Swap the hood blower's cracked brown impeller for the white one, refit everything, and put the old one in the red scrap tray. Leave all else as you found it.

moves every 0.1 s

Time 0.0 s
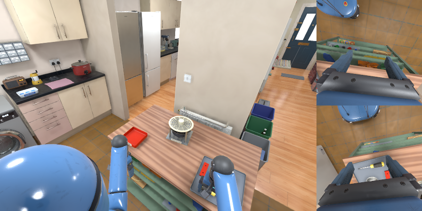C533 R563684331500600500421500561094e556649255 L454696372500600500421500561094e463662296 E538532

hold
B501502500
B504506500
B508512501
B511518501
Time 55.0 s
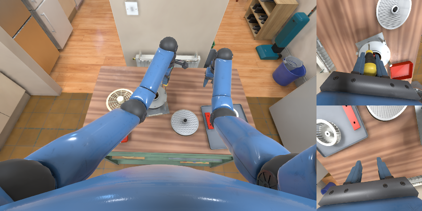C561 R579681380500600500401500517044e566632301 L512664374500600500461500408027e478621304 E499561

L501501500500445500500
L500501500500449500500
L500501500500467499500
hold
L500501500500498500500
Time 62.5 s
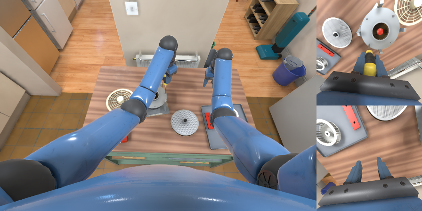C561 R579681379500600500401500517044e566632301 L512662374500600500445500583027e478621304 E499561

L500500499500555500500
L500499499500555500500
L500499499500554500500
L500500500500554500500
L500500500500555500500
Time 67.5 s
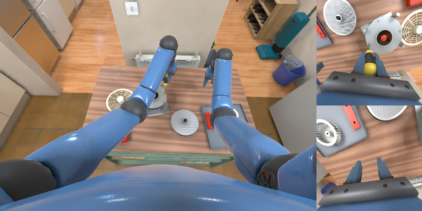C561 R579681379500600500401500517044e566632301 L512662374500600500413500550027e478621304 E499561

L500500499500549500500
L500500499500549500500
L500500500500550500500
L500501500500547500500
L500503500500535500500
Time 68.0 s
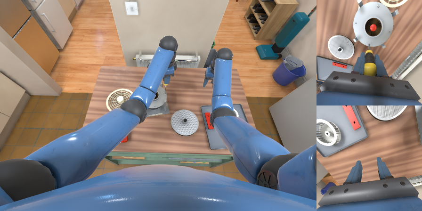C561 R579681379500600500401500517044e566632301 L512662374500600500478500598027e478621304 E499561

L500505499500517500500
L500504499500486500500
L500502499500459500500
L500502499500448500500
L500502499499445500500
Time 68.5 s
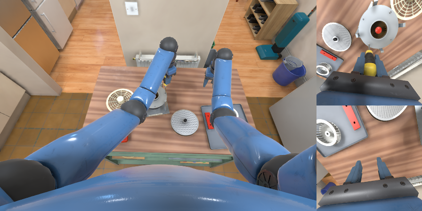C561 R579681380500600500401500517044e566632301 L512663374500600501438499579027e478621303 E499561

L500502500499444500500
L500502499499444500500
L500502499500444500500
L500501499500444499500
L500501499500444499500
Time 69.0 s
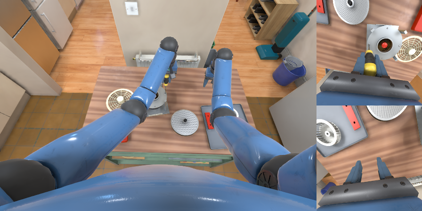C561 R579681380500600500401500517044e566632301 L512663374499600501400499496027e479621304 E499561

L500501500499444499500
L500501500499445500500
L500501499500445500500
L500501499500444500500
L500501499500448500500
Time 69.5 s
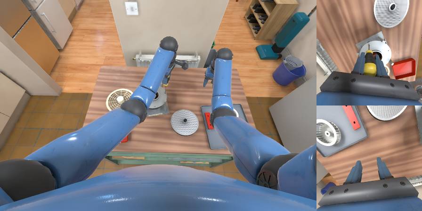C561 R579681380500600500401500517044e565632301 L512663374499600500463500407027e478621304 E499561

L500501500500468500500
hold
L500501500500498499500
hold
hold
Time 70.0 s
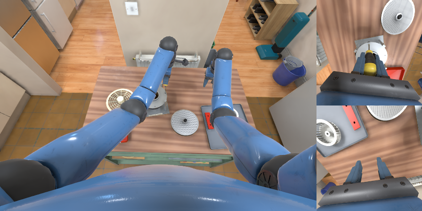C561 R579681380500600500401500517044e566632301 L512663374500600500481500402027e478621304 E499561

L500496500500503500500
L500492500500509500500
L500493500500521500500
L500497499500533500500
L500499499500539500500
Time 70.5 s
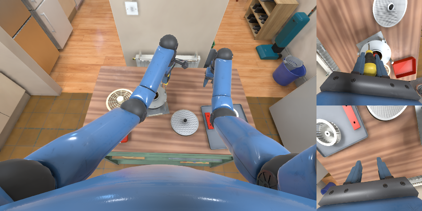C561 R579681379500600500401500517044e565632301 L512661374500600500452500412027e478620304 E499561

L500499500500540500500
L500499500500540500500
L500499500500537500500
L500500500500523500500
hold
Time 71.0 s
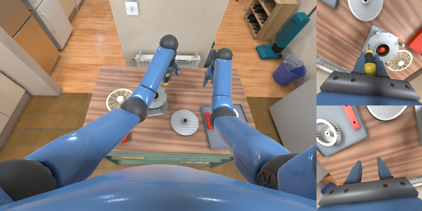C561 R579681379500600500401500517044e566632301 L512661374500600500408500461027e479620304 E499561

hold
hold
L500489499
L500481499
L500487500
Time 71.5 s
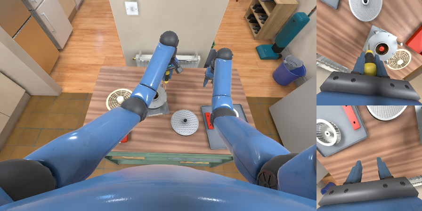C561 R579681379500600500401500517044e566632301 L512656374500600500408500461027e479620304 E499561

L500496500
hold
hold
B498500505
B492502519
B485504536
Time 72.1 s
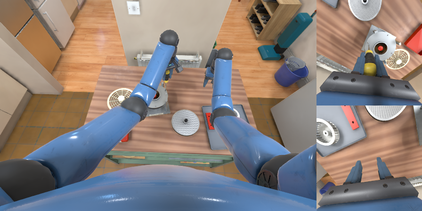C561 R579682379500600500401500517044e565632300 L512656374499600500408499460027e478619304 E499561

B482505546
B483504543
B488503530
hold
hold
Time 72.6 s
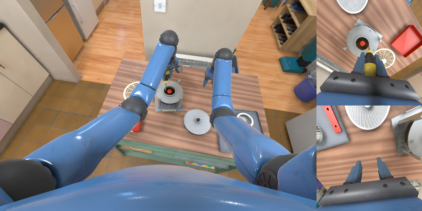C561 R580680380501600501401501517044e568633303 L513656375500600500408501460027e481619307 E499561

hold
hold
hold
hold
hold
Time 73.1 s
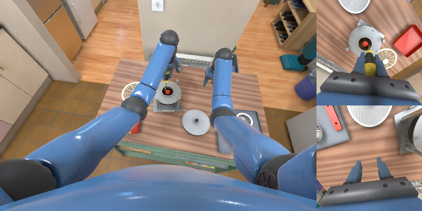C561 R579682379500600500401500517044e565632300 L512656374499600500408499461027e479619304 E499561

hold
hold
hold
R504502490500501500500 L498500504500507500500
R505500475500502500500 L492499504500514500500
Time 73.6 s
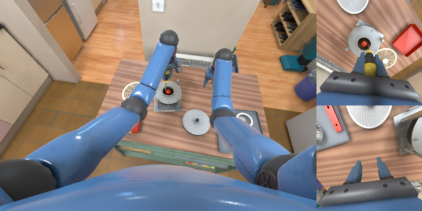C561 R579681379500600500401500517044e565634299 L512656374500600500408500462027e478619305 E499561

R506499465500503500500 L490498502500516500500
R506499461500504500500 L490497501500516500500
R506500467499503500500 L490497503500516500500
R505501477499502501500 L491498505500516500500
R503502489 L492499506500517500500
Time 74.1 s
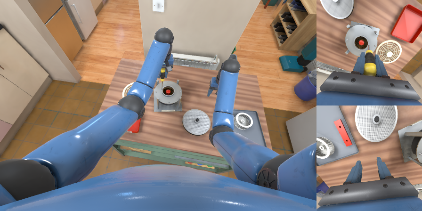C561 R583681361500600500403500523044e566643286 L507655377500600500400500495027e477619307 E499561

R501501498 L492500506500517501500
L491499505500516501500
L491498504500516500500
L491498503500516500500
L491498503500515500500
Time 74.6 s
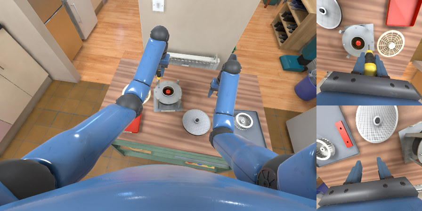C561 R583682360499600500403499523044e566644285 L502655379499600500403499524027e474618307 E499561

L495499502500509500500
hold
hold
hold
hold
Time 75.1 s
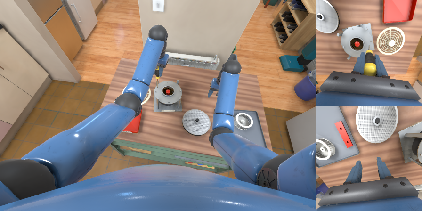C561 R583682360499600500403499523044e566644285 L501655380499600500406499534027e474618308 E499561

hold
R499499499 L498499499
R498500499 L498499499
hold
hold
hold
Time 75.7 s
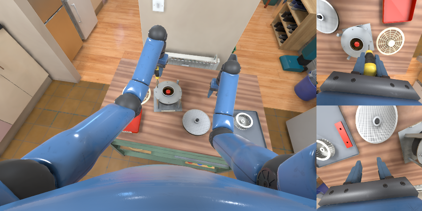C561 R583682360499600500403499523044e565644285 L500655380499600500406499534027e474618308 E499561

L497508498
L494516496501501500500
L493518495
L494515496
L497512498
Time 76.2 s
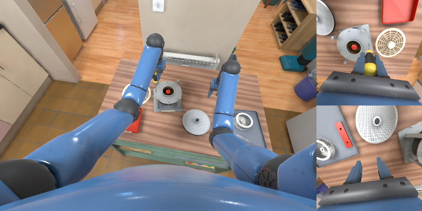C561 R583682360499600500403499523044e565644285 L498662378499600501406499535027e472623305 E499561

L499508499500500499500
L500504500
hold
hold
hold
L500502500500477500500
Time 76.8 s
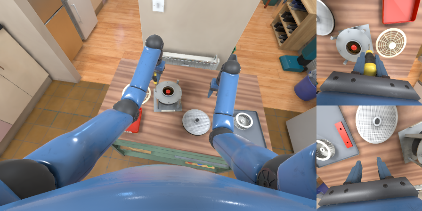C561 R583682360499600500403499523044e565644285 L497664378500600500406500535027e471623305 E499561

L500502500500453500500
L501501500500446501500
L500501500500445501500
L500501500500445500500
L500501500500445500500
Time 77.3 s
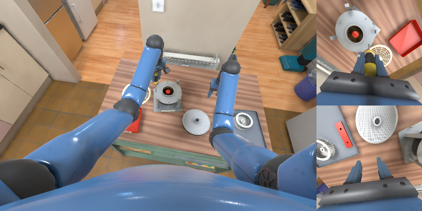C561 R583682360499600500403499523044e565644285 L497664378499600499418499442027e471623305 E499561

L500501500500445500500
L500501500501445500500
L500501500500445500500
L500501500500445501500
L500501500500445501500
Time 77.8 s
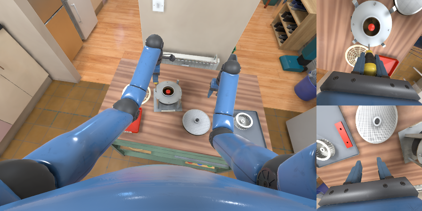C561 R583682360499600500403499523044e565644285 L497664378500600499498499400027e471622306 E499561

L500501500500445501500
L500501500500444500500
L499502500500448500500
L500502499500468500500
L500502499500489501500
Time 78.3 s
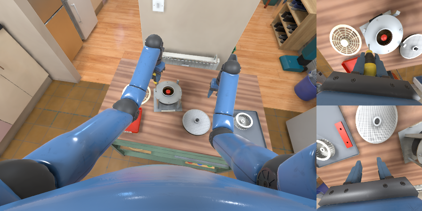C561 R583682360499600500403499523044e565644285 L497664378501600499584499445027e471623305 E499561

hold
hold
L499499500500503500500
L499498500500509500500
L500497500500527500500
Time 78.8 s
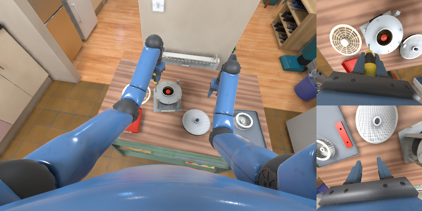C561 R583682360499600500403499523044e565644285 L497664378501600499581499441027e471623305 E499561

L500498500500545500500
L500499499500553500500
L500499499500554500500
L500499500500555500500
L500499500500555500500
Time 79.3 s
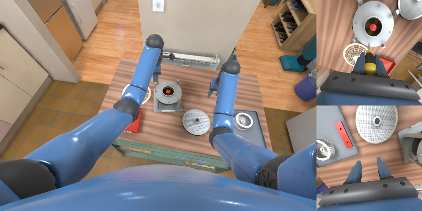C561 R583682360499600500403499523044e565644285 L497664378500600499509499400027e471622305 E499561

L500499500500555500500
L500500500500554500500
L500500500500554500500
L500499499500555500500
L500499499500555500500
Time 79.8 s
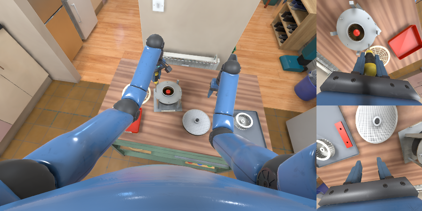C561 R583682360499600500403499523044e565644285 L497663378499600500413499451027e471623305 E499561

L500500500500555500500
L500500500500555500500
L500500500500555500500
L500500500500554500500
L500499499500554500500
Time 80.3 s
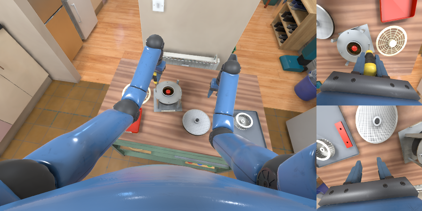C561 R583682360499600500403499523044e565644285 L498664378499600501414499551027e471623305 E499561

L500499499500555500500
L500500500500555500500
L500500500500555500500
L500499500500554500500
L500499499500554500500
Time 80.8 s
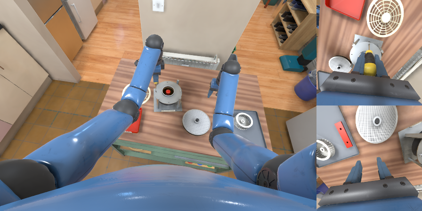C561 R583682360499600500403499523044e565644285 L498663378500600501501499600027e471623305 E499561

L500500499500552500500
L500502499500539500500
L500504500500519500500
L500503500500487500500
L500502500500459500500
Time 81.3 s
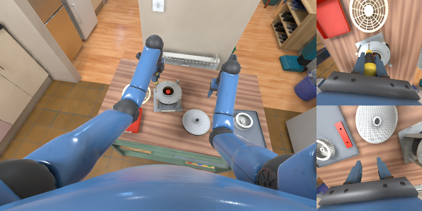C561 R583682360499600500403499523044e565644285 L498664378501600501552499585027e471623305 E499561

L500502500500447500500
L500502500500444500500
L500502500500443500500
L500502500500444500500
L500502500500444500500
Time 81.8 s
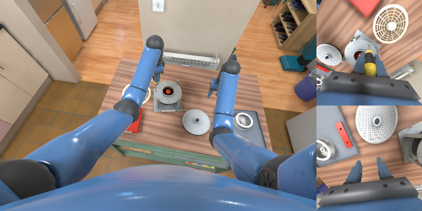C561 R583682360499600500403499523044e565644285 L498664378500600501448499585027e471623305 E499561

L499502499500444500500
L499502499500444500500
L500502500500444500500
L500502500500444500500
L500502500500444500500
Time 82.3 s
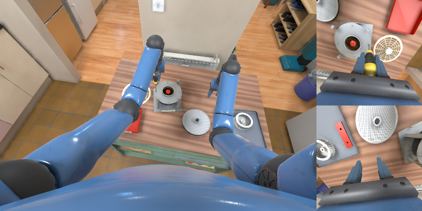C561 R583682360499600500403499523044e565644285 L497664378499600500400499497027e471623305 E499561

L500502500500444500500
L500502500500444500500
L500502500500444500500
L499502500500444500500
L499502500500444500500
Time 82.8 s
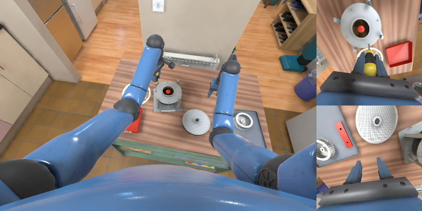C561 R583682360499600500403499523044e565644285 L497664378499600499452499412027e471622305 E499561

L500502500500444500500
L500502500500444500500
L500502500500444500500
L500501500500444500500
L500501500500448501500
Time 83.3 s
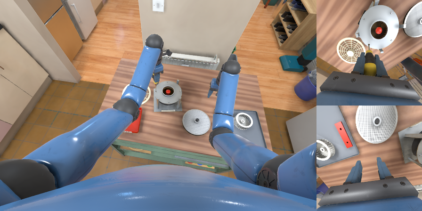C561 R583682360499600500403499523044e565644285 L498664378500600499552499415027e471623305 E499561

L500501500500467501500
hold
L499501499500497500500
hold
hold
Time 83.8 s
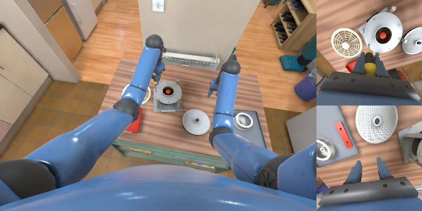C561 R583682360499600500403499523044e565644285 L497664378501600499574499433027e471623305 E499561

L500499500500502500500
L500498500500508500500
L500497500500527500500
L500498500500545500500
L500499499500553500500
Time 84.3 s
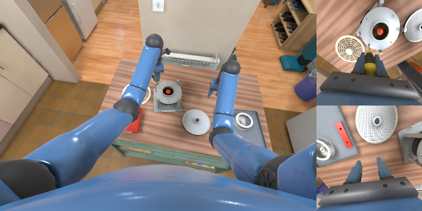C561 R583682360499600500403499523044e565644285 L497663378500600499552499414027e471622305 E499561

L500499499500555500500
L500499500500555500500
L500499500500554500500
L500500500500554500500
L500500500500555500500
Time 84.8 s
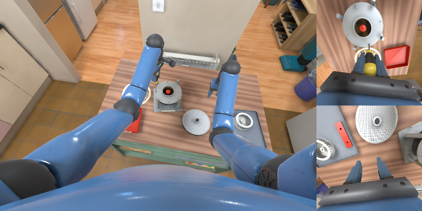C561 R583682360499600500403499523044e565644285 L497663378499600499444499417027e471622305 E499561

L499500500500555500500
L499499500500554500500
L500499500500555500500
L500499499500555500500
L500500499500554500500
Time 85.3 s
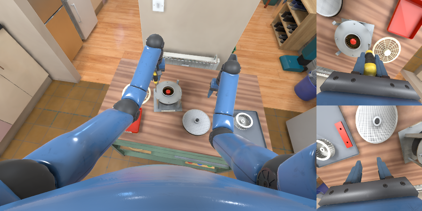C561 R583682360499600500403499523044e565644285 L497663378499600500400499508027e471623305 E499561

L500500500500555500500
L500500500500555500500
L500500500500554500500
L500499499500555500500
L500499499500555500500
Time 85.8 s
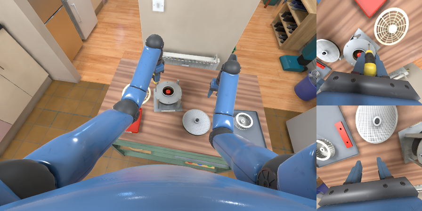C561 R583682360499600500403499523044e565644285 L497663378500600501457499590027e471623304 E499561

L500500500500555500500
L500500500500555500500
L500499500500554500500
L500500499500551500500
L500502499500538500500
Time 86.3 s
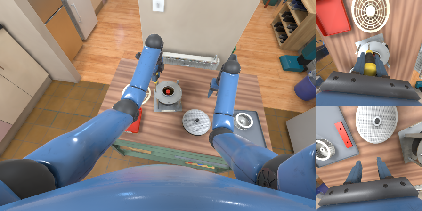C561 R583682360499600500403499523044e565644285 L497663378500600500555499584027e471623305 E499561

L500504499500519500500
L500503500500487500500
L500502500500459500500
L500502500500447500500
L500502500500444500500
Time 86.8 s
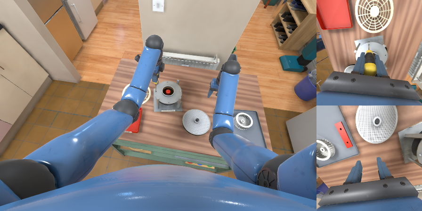C561 R583682360499600500403499523044e565644285 L498664378500600501524499597027e471623305 E499561

L500502500500444500500
L500502500500444500500
L500502500500444500500
L500502500500444500500
L499502500500444500500
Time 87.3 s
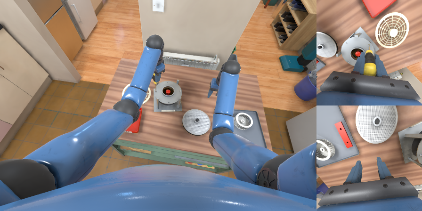C561 R583682360499600500403499523044e565644285 L498664378499600501436499577027e471623305 E499561

L499502500500444500500
L500502500500444500500
L500502500500444500500
L500502500500444500500
L500502500500444500500
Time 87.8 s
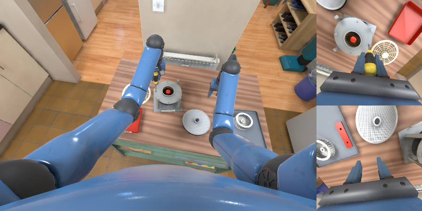C561 R583682360499600500403499523044e565644285 L497664378499600500404499473027e471623305 E499561

L500502500500444500500
L500502500500444500500
L500502500501444500500
L500502500501444500500
L500501500500444500500
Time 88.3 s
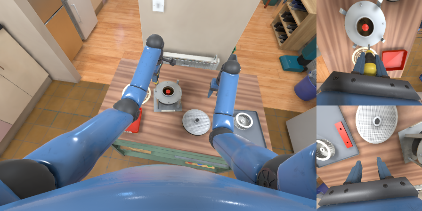C561 R583682360499600500403499523044e565644285 L497664378499600499475499403027e471623305 E499561

L500501500500444500500
L500501500500444500500
L500501500500448500500
L500501500500467500500
L500501500500488500500
